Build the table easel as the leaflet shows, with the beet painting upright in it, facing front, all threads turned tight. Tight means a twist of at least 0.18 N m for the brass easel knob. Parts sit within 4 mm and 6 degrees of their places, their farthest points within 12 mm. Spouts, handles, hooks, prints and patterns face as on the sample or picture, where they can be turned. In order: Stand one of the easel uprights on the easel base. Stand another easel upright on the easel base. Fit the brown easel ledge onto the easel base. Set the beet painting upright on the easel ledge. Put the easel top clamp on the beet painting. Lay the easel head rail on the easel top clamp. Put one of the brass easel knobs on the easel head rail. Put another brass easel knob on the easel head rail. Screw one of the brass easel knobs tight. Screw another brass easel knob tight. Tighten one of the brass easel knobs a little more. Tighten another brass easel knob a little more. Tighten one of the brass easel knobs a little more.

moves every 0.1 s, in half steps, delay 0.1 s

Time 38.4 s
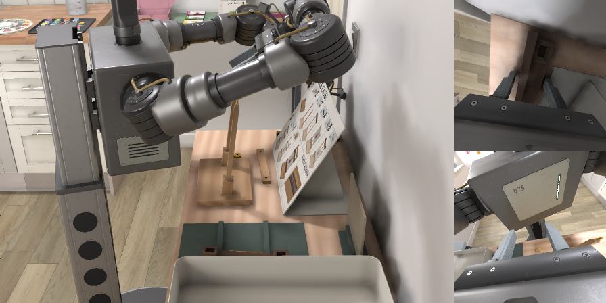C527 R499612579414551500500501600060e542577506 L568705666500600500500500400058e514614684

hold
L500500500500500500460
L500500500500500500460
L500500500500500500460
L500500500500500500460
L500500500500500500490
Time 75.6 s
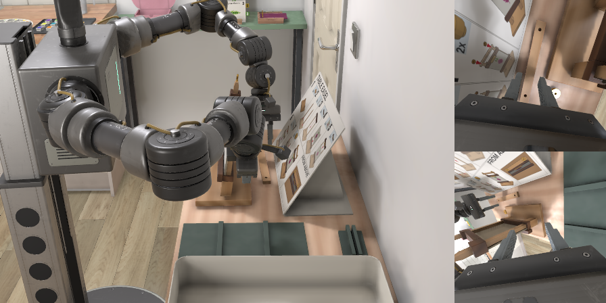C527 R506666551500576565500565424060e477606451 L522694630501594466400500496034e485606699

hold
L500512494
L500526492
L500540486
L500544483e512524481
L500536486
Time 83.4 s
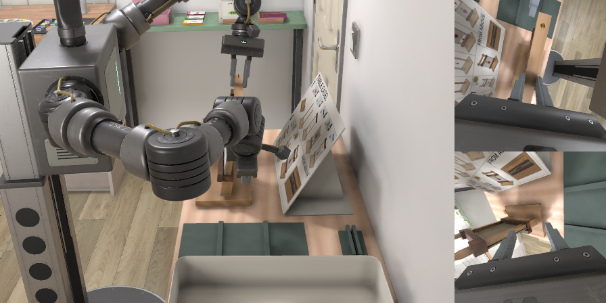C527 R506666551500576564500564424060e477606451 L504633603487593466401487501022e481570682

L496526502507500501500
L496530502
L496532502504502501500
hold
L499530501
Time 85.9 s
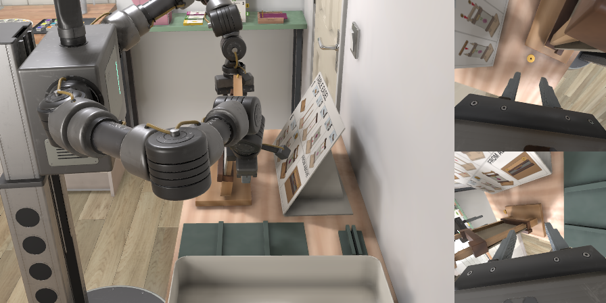C527 R506666551500576564500564424060e477606451 L501676642501600495401500483040e478580698

L504592498507502501500
L504558496
L500528497503500500500
L499508499501500499500
hold
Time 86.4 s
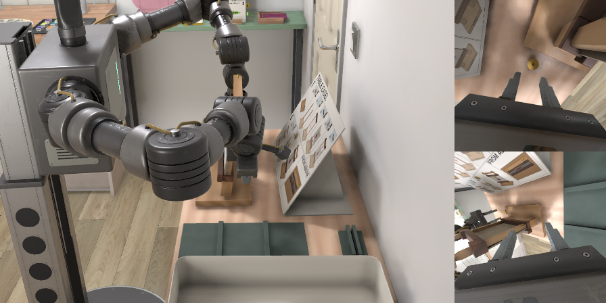C527 R506666551500576564500564424060e477606451 L502694642500600500401500484040e487595693

hold
L503506494
L502514486
L502526477
L505534474
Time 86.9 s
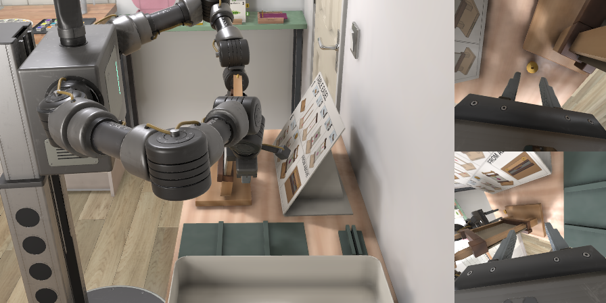C527 R506666551500576564500564424060e477606451 L503697639500600500401500485040e488598690

L502538483
L500534494
L500526500e505514491
L500516500
L500508500
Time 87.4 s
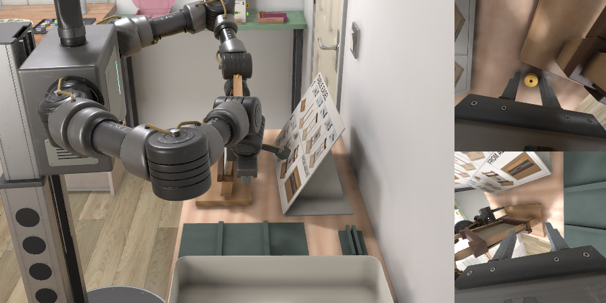C527 R506666551500576564500564424060e477606451 L503705637500600500401500484040e491603687

hold
hold
L500498500500500500460
hold
L500500500
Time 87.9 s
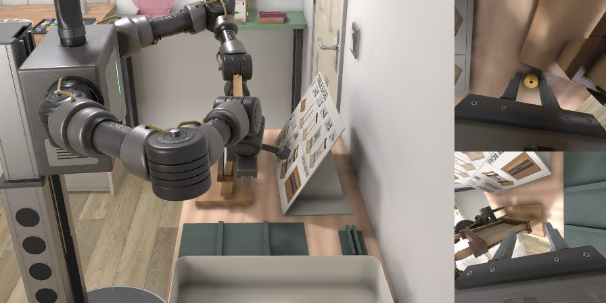C527 R506666551500576564500564424060e477606451 L503705637500600500401500484026e491603687

hold
L500498500
L500490500
L499476501
L497462511
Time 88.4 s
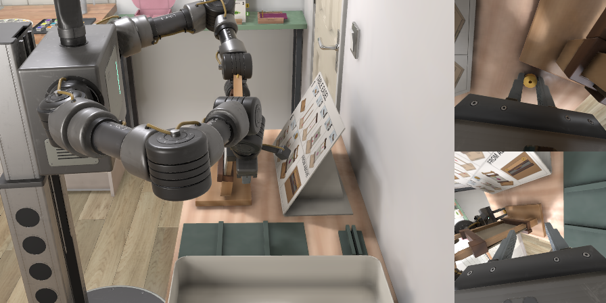C527 R507666551500576564500564424060e477606451 L503703637500600500401500485026e491601687

L495456523
L496462524
L498474520
L497486511
hold
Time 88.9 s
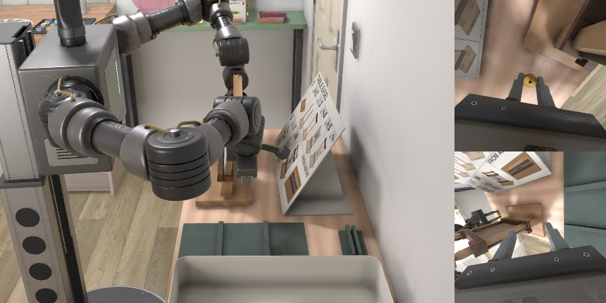C527 R506666551500576564500564424060e477606451 L502695642500600500401500484026e487596693

hold
hold
L494478500500496500500
L490452499500490500500
L489412495499480501500e477436503
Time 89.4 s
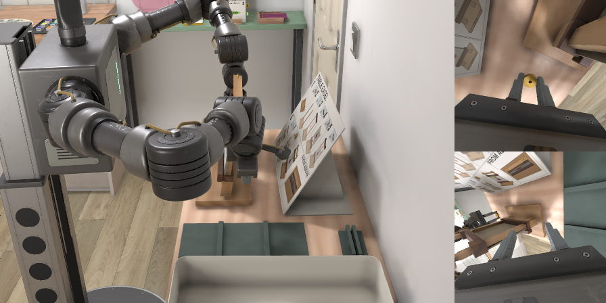C527 R507666551500576564500564424060e477606451 L501690642500600500402500481026e486592693

L491382492500470503500e468414502
L503362491502460504500e462408500
L513358493500454506500e459410491
L521356492500446508500e453398477
L521358492502442510500e449394460
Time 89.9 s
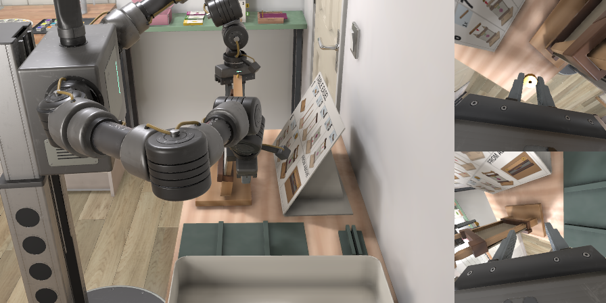C527 R506666551500576564500564424060e477606451 L503655640496600499416496446026e475568692

L515364478505436510500e455404443
L509372462506432511500e461412425
L507396435507432510500e479432406
L507422413509438508500e488448393
L508454419507454507500e500470407
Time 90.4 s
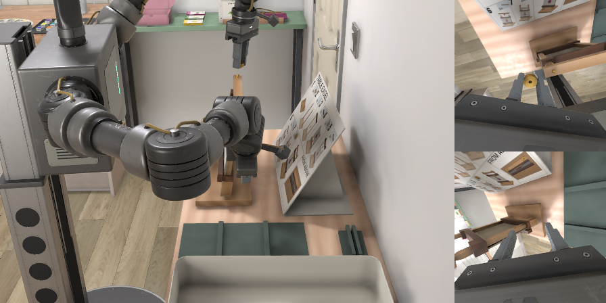C527 R506666551500576564500564424060e477606451 L505625627488599500461495408026e467547671

L508478442504472504500e507490438
L505494472501486501500e506500470
L501500493
hold
hold
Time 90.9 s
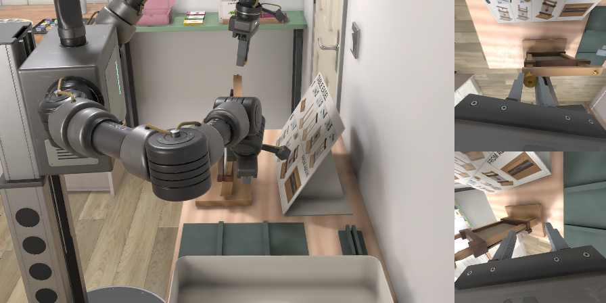C527 R506666551500576564500564424060e477606451 L506622619486599500474497403026e467546662

L497506500
L494514503
L493522504
L490528505
L492526503
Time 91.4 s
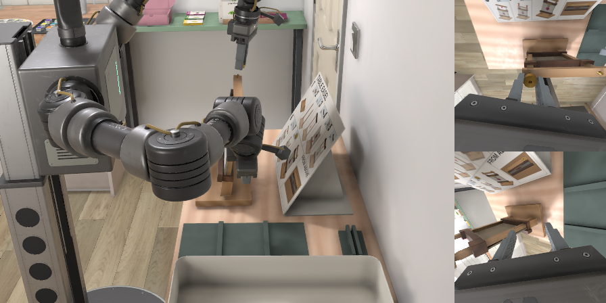C527 R506666551500576564500564424060e477606451 L505626619486599500474497403026e469548665

L494522500
L496518499
L499514499
L499508501
L499506501
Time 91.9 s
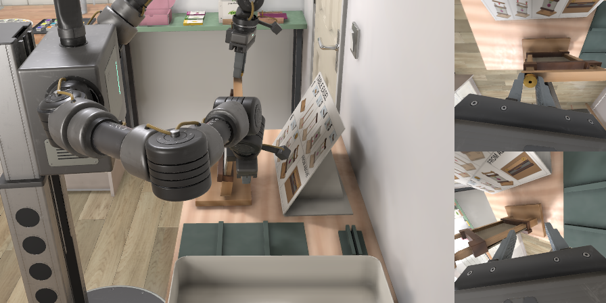C527 R506666551500576564500564424060e477606451 L504631619486599500474496403026e471550667

hold
hold
hold
R514508488494494495480
R528516474488484489500
R550528453481472479500
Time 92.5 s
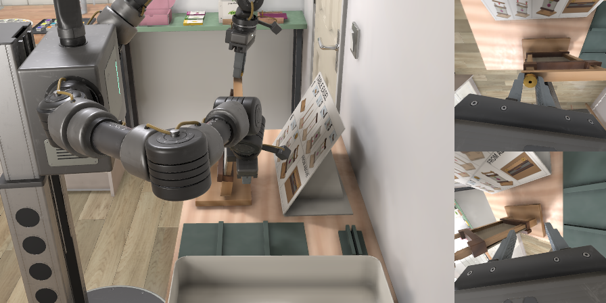C527 R508667549500578562504562422060e477605452 L504631619486599500474497403026e471550667

R569540436474462472500
R580546424468454473500
R585548418465450473500
R587548417464446474500e537472548
R585548415464444477500e540474557
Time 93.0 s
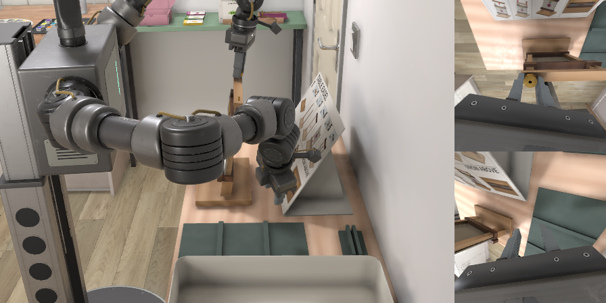C527 R527678531500591541548536420040e485601461 L504631619486599500474497403026e471550667

R587548414464442480500e543480565
R585548415466444484500e545488572
R584544417464444488500e548496584
R580540424467448491500e545514581
R561530442474460495500e534526563
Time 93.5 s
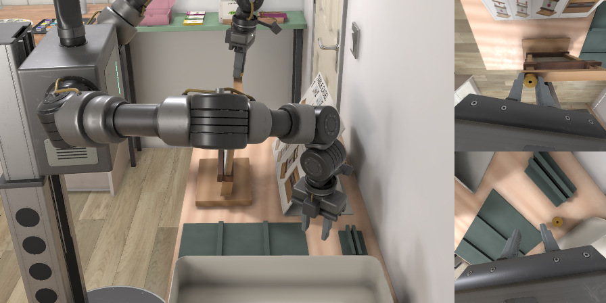C527 R549690509499599511586506450040e497599480 L504631619486599500474497403026e471550667

R539520462483474498500e521520542
R521510481491486497500e511512521
hold
hold
hold
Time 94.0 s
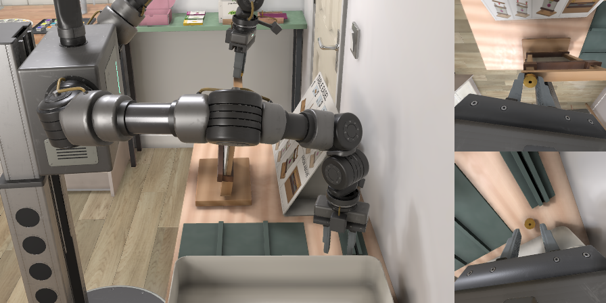C527 R556694501500600501594500465040e500603486 L504631619486599500474496403026e471550667

R500514500
R500530500
R499544501
R500548503
R500538500e503532503
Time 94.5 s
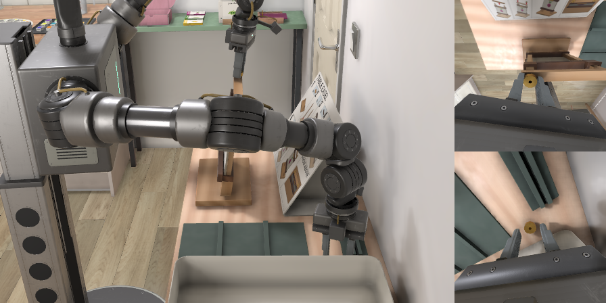C527 R556702502500600501594500465040e501608487 L504631619486599500474497403026e471550667

R500524500e501526499
R500512500e500516497
hold
hold
hold
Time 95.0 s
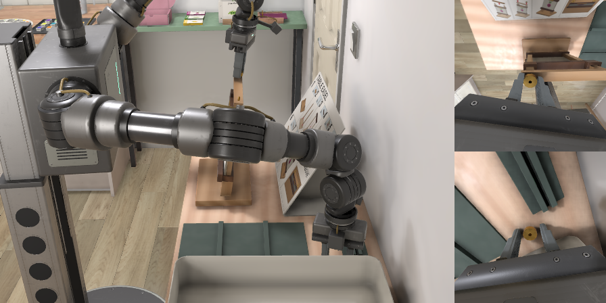C527 R556705502500600501594500465040e501612486 L504631619486599500474497403026e471551667

hold
R500500500500500500460
hold
hold
hold
hold
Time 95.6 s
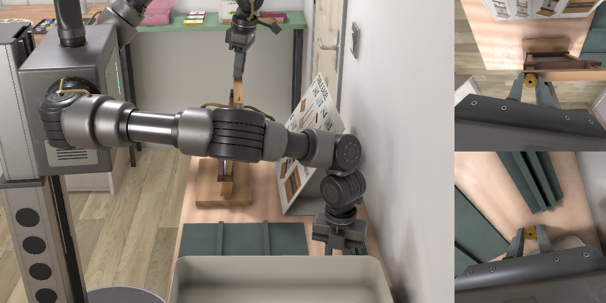C527 R556705501500600501594500465025e501612486 L504631619486599500474496403026e471551667

hold
R500490500
R500470500
R500454500
R500448500
R500462500499500501500
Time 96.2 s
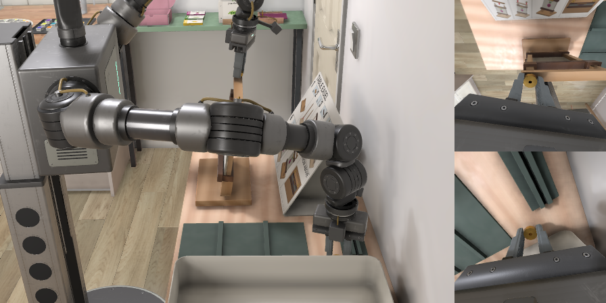C527 R556699501500600501594500465025e500608485 L504631619486599500474496403026e471550667

R501482501
R501496501
hold
hold
L500500500
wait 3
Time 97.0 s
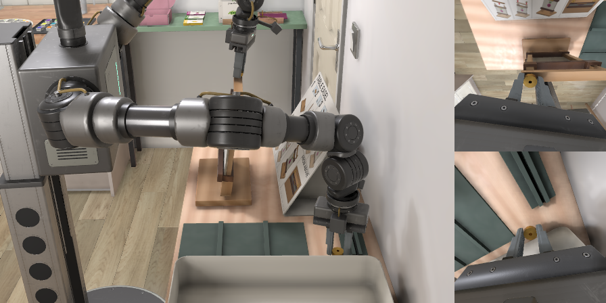C527 R556695502500600500594500465025e500605486 L504631619486599500474497403026e471551667

R492486512501492501500 L500500500500500500515
R484472526501484501500
R472450548503472503500 L499502501500494500500
R459430566504460504500 L499506501500488500500
R453416576504452504500
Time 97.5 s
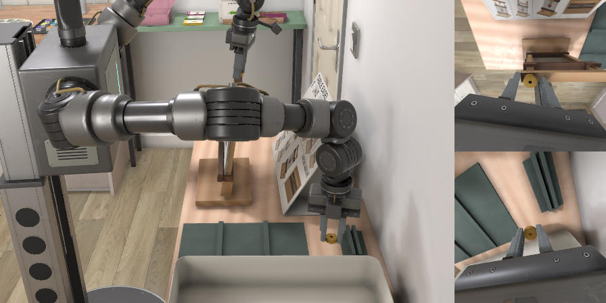C527 R551685511498600502599502484025e498597485 L504631619486599500478497402041e471551667

R449412584503448506500 L499502501500496500500
R446410584504446507500e485422530
R446410581506446505500e483420533
R444410579506446505500e480424533
R441410580504446504500e476422540
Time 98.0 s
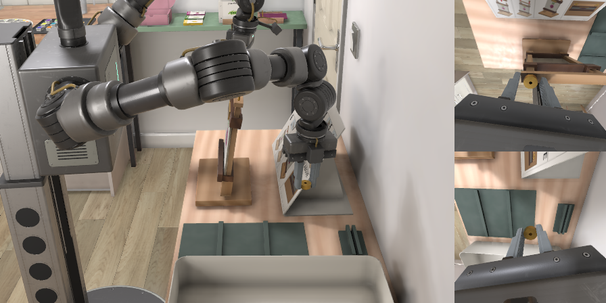C527 R537662532493600504595505532025e494578492 L504631619486599499480497402041e472551668

R441410580504446504500e469418548
R440410581506446503500e467424549
R440414581506446503500
R440416584504446504500
R439422585503448503500e459434566
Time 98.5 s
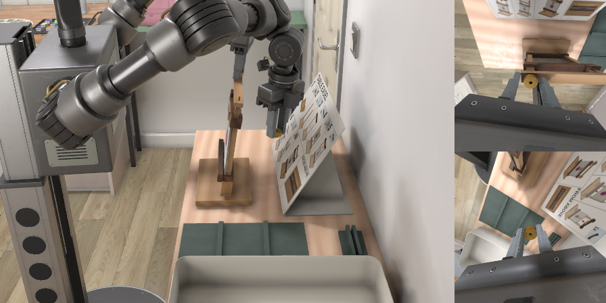C527 R521639554489599503567505574025e486558505 L504631619486599500480497402041e472552667

R439428588503448503500e453434571
R439436588503448503500
R446446584503452503500
R461464565503464503500
R476480543503478503500
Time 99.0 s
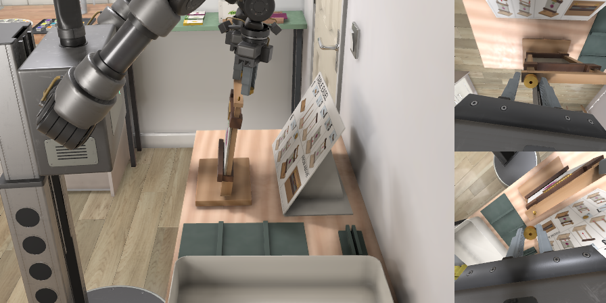C527 R507623575487599500530504595025e476546523 L504631619486599499480497402041e472551667

R488490522501490501500
hold
hold
R500500500501500499500
R500500500
